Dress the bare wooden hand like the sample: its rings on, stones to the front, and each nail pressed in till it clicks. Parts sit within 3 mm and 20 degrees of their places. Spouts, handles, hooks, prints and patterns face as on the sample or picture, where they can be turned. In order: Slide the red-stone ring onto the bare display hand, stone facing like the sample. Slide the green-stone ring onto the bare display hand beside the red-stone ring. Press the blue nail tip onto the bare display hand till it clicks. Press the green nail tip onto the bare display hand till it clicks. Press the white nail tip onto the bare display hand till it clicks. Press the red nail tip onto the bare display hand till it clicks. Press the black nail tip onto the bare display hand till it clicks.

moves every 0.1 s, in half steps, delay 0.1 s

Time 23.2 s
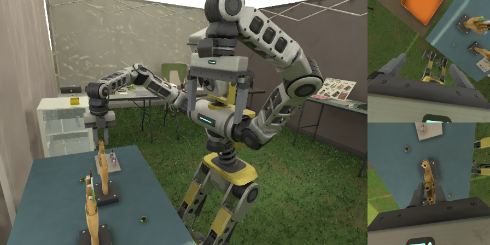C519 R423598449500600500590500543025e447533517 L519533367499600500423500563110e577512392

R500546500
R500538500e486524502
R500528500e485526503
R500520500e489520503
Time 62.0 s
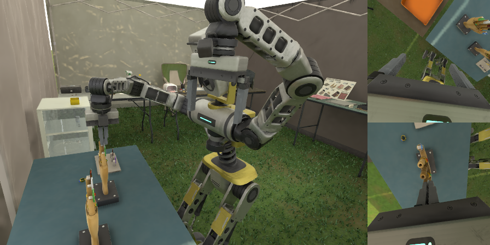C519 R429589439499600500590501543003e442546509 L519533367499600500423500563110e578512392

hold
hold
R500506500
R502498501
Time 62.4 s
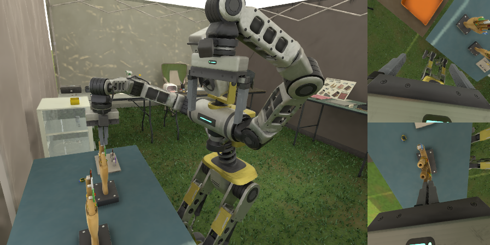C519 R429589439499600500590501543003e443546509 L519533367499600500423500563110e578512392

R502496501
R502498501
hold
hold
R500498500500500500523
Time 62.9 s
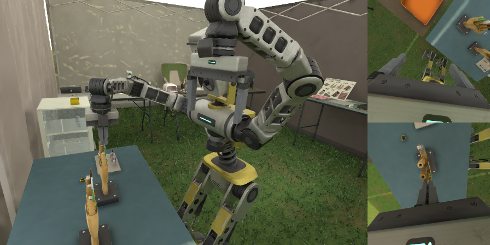C519 R429589439500600500590500543003e443546509 L519533367499600500423500563110e578512392

hold
hold
R500500500
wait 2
R500478500
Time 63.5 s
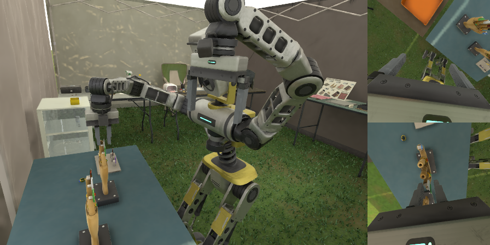C519 R429589439500600500590500543026e443546509 L519533367499600500423500563110e578512392

R499456506
R493462539e500478534
R481482576
R477506596
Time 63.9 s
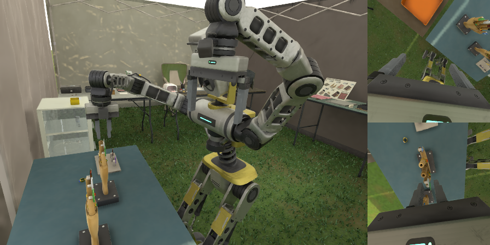C519 R428582445499600500590500543026e442542517 L519533366499600500422500563110e577512392

R476522602
R476532602
R475536600
R476540598
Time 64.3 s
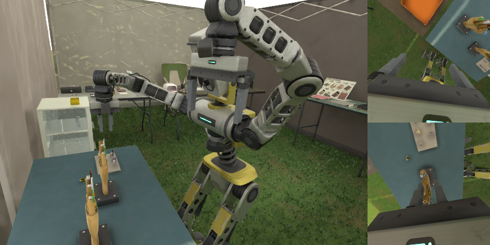C519 R423587467499600500590501543026e440548539 L519533367499600500423500563110e577512392

R478544599501498498500
R477548596e516532585
R477552592e522530579
R481556589e525534574
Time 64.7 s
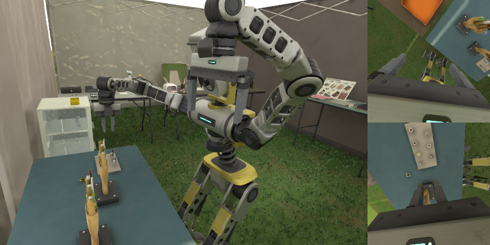C519 R417597489500600499590500544026e443556558 L519533367499600500423500563110e577512392

R479560588
R479566584
R483574577
R485584564
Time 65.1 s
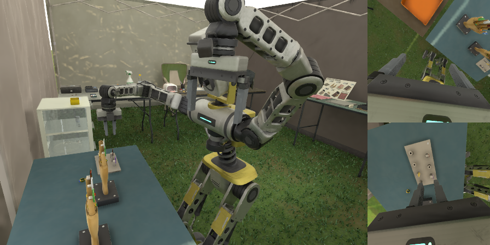C519 R413612508500600500590500544026e450564572 L519533367499600500423500563110e578512392

R487590552
R492586532
R497576514
R498558504
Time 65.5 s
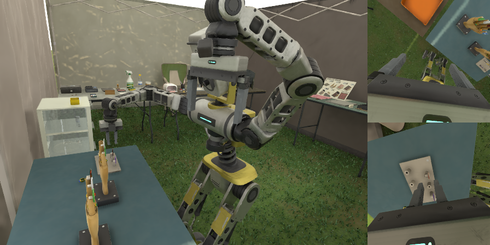C519 R411631518501600500590499544026e453569576 L519533367499600500423500563110e578512392

R500540500
R501526498
R501516498
R500508500
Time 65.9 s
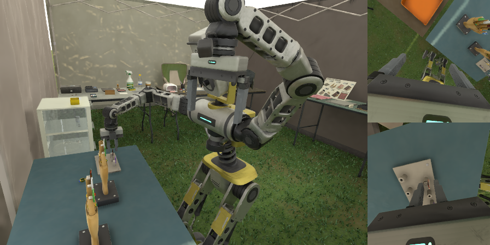C519 R411639518500600500590500544026e452570575 L519533367499600500423500563110e578512392

hold
hold
R500498500500498500474
hold
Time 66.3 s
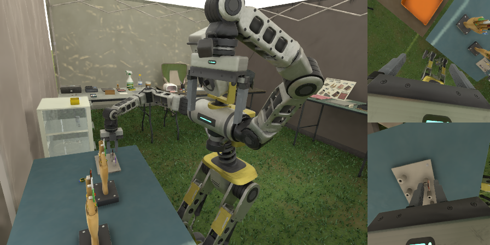C519 R411640518500600500590500544020e452570575 L519533367499600500423500563110e578512392

hold
hold
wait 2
R500478500
R499450497
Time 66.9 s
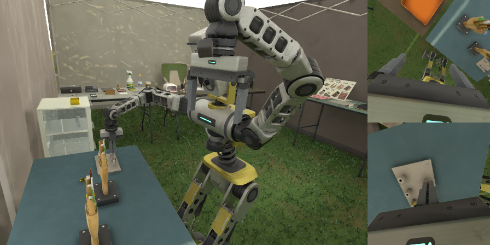C519 R411639518500600500589500545003e452570576 L519533367499600500423500563110e578512392

R503424486
R508410472500502500500e493474487
R511406454
R514410439
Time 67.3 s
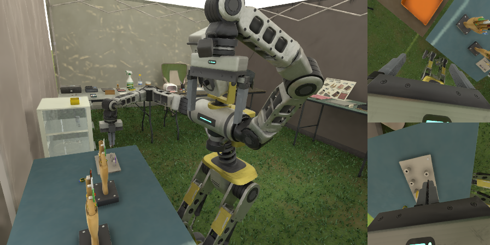C519 R412622514500600500590500544003e451565573 L519533367499600500423500563110e577512392

R514420430
R516426422
R518430417
R518434414
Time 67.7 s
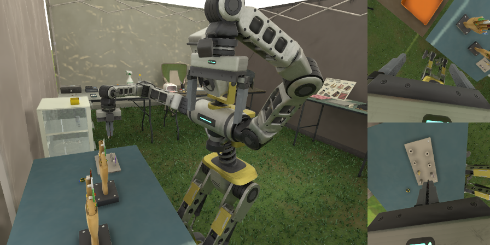C519 R415604497500600500590500544003e444558561 L519533367500600500423500563110e577512392

R518440413e479458424
R519442411500502500500e485456420
R521446407e490460416
R519448406e495464414
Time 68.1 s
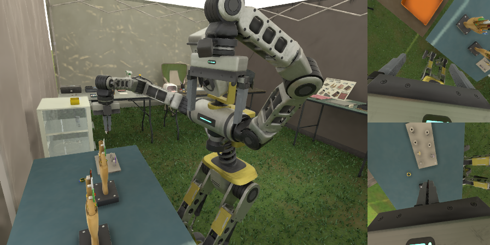C519 R420590478500600500590500543003e440548542 L519533367499600500423500563110e577512392

R520450405e501466411
R521454403
R520462405
R518470413
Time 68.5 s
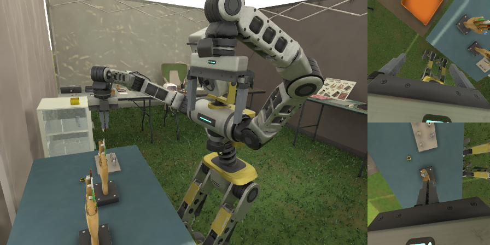C519 R424579456500600501590499543003e442542521 L519533367499600500423500563110e578512392

R514490439
R508510468
R500518487
R500516496
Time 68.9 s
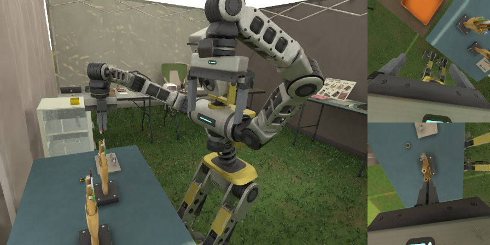C519 R427578445500600500590500543003e444541512 L519533367499600500423500563110e578512392

R500510500
hold
hold
hold
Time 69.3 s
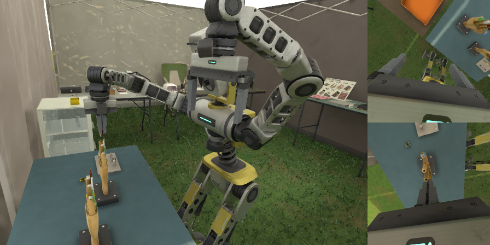C519 R427580444500600500590500543003e443542513 L519533367499600500423500563110e578512392

R502512501
R502522501
R500524500
R498522499
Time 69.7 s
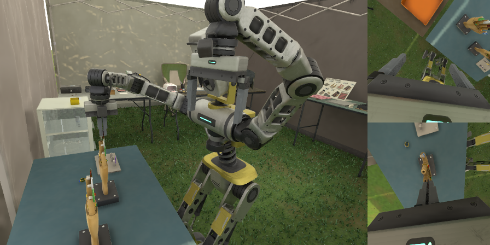C519 R427584444500600500590500543003e442544513 L519533367499600500423500563110e578512392

R499520502
R499518502
R502520501
R502518501
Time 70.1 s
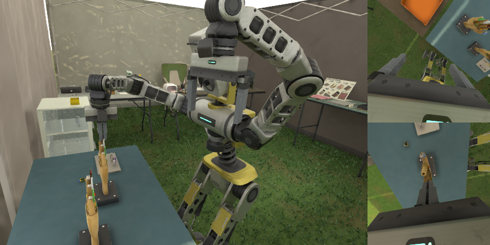C519 R427587444499600499590501543003e441545514 L519533367499600500423500563110e578512392

R502518501
hold
hold
R502506501
R502498501
